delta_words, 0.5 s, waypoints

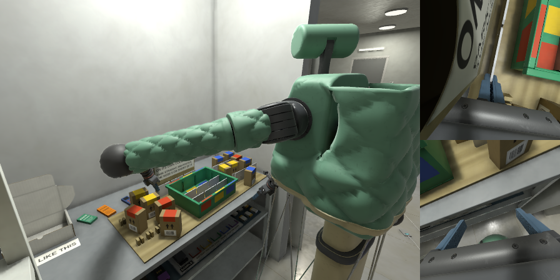R 318 731 1117, -33 82 47, 81 0 58, 110. L -344 688 1123, 25 93 27, 73 0 -68, 3. Base. Camera 769, 0 31 95, 100 1 0

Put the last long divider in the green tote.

R right 0 L left 9 up 3 near 20 tipaway 0 close 3 B500500500
